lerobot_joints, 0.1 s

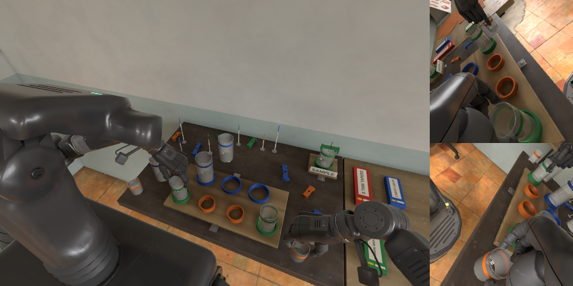R joints 75 93 -77 128 119 -64 -64, 279 -287 54, 0 0 -100, 0 100 0, 29, tips 15 16 124, 15 77 125, 6 44 75, -10 40 66, -21 39 59. L joints 69 54 -59 128 98 -72 -21, 328 110 92, 0 0 -100, 0 100 0, 29, tips 15 -16 125, 15 -75 126, 6 -45 63, -10 -43 56, -22 -42 51. Torso joints 252. Base. Camera -5 -198 652, 66 32 -68, 39 -92 -6
{"right_j1.pos": 74.6, "right_j2.pos": 92.5, "right_j3.pos": -77.2, "right_j4.pos": 128.2, "right_j5.pos": 119.1, "right_j6.pos": -64.2, "right_j7.pos": -63.5, "right_grip.pos": 30, "right_thumb_x.pos": 14.8, "right_thumb_y.pos": 16.4, "right_thumb_z.pos": 124.4, "right_index_x.pos": 15.3, "right_index_y.pos": 76.9, "right_index_z.pos": 125.4, "right_middle_x.pos": 6.3, "right_middle_y.pos": 43.7, "right_middle_z.pos": 74.6, "right_ring_x.pos": -9.7, "right_ring_y.pos": 40.1, "right_ring_z.pos": 65.9, "right_little_x.pos": -21.1, "right_little_y.pos": 39.1, "right_little_z.pos": 59.3, "left_j1.pos": 68.9, "left_j2.pos": 54.4, "left_j3.pos": -58.7, "left_j4.pos": 128.4, "left_j5.pos": 97.7, "left_j6.pos": -72.1, "left_j7.pos": -21.2, "left_grip.pos": 30, "left_thumb_x.pos": 14.9, "left_thumb_y.pos": -16.2, "left_thumb_z.pos": 124.6, "left_index_x.pos": 14.8, "left_index_y.pos": -75.0, "left_index_z.pos": 125.7, "left_middle_x.pos": 6.5, "left_middle_y.pos": -44.8, "left_middle_z.pos": 62.8, "left_ring_x.pos": -10.1, "left_ring_y.pos": -43.3, "left_ring_z.pos": 55.7, "left_little_x.pos": -21.8, "left_little_y.pos": -41.5, "left_little_z.pos": 51.1, "t1.pos": 252.4, "forward.pos": 0.0, "left.pos": 0.0, "turn_left.pos": 0.0}

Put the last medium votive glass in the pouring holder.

{"right_j1.pos": 74.5, "right_j2.pos": 92.7, "right_j3.pos": -77.3, "right_j4.pos": 128.3, "right_j5.pos": 119.1, "right_j6.pos": -64.1, "right_j7.pos": -63.7, "right_grip.pos": 24, "right_thumb_x.pos": 14.8, "right_thumb_y.pos": 20.4, "right_thumb_z.pos": 124.4, "right_index_x.pos": 15.3, "right_index_y.pos": 71.9, "right_index_z.pos": 125.4, "right_middle_x.pos": 6.3, "right_middle_y.pos": 43.7, "right_middle_z.pos": 74.9, "right_ring_x.pos": -9.7, "right_ring_y.pos": 40.1, "right_ring_z.pos": 65.6, "right_little_x.pos": -20.9, "right_little_y.pos": 39.1, "right_little_z.pos": 59.3, "left_j1.pos": 68.9, "left_j2.pos": 54.4, "left_j3.pos": -58.7, "left_j4.pos": 128.4, "left_j5.pos": 97.7, "left_j6.pos": -72.1, "left_j7.pos": -21.2, "left_grip.pos": 32, "left_thumb_x.pos": 14.9, "left_thumb_y.pos": -14.2, "left_thumb_z.pos": 124.6, "left_index_x.pos": 14.9, "left_index_y.pos": -75.3, "left_index_z.pos": 125.5, "left_middle_x.pos": 6.5, "left_middle_y.pos": -44.4, "left_middle_z.pos": 62.8, "left_ring_x.pos": -10.4, "left_ring_y.pos": -42.7, "left_ring_z.pos": 55.8, "left_little_x.pos": -21.3, "left_little_y.pos": -41.1, "left_little_z.pos": 51.5, "t1.pos": 252.4, "forward.pos": -0.1, "left.pos": 0.1, "turn_left.pos": 0.0}
